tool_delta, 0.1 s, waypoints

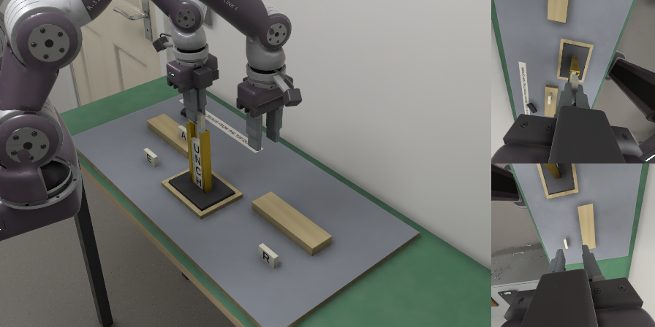R 32 617 918, -1 100 -1, 77 1 64, 35. L -108 642 1053, 1 100 0, -77 1 -63, 10. Base. Camera 871, 0 59 81, 100 0 0

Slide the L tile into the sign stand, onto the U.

R500500500499499500500 L500499518500500501490 B500500500
